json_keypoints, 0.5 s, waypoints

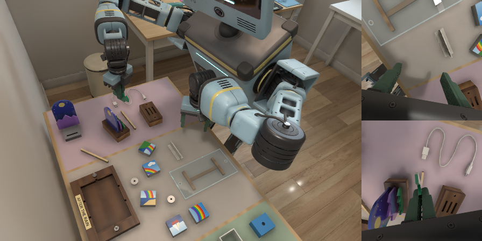R 445 -200 116, 1 1 -100, -95 -32 -1, 4. L 305 92 112, 1 1 -100, 66 -75 0, 76. Base. Camera 779 495 813, -47 -48 -74, -77 63 9
{"right": {"points": [443.6, -200.5, 236.0, 456.1, -195.9, 116.1, 433.3, -203.5, 115.9]}, "left": {"points": [304.4, 91.8, 231.9, 336.7, 56.4, 112.0, 273.8, 128.4, 111.9]}, "base": [0.0, 0.0, 0.000]}

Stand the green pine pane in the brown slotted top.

{"right": {"points": [353.7, -137.7, 217.1, 364.8, -137.4, 97.2, 344.9, -135.8, 97.0]}, "left": {"points": [304.2, 91.9, 232.2, 336.6, 56.5, 112.2, 273.7, 128.6, 112.1]}, "base": [-0.1, 0.0, 0.000]}
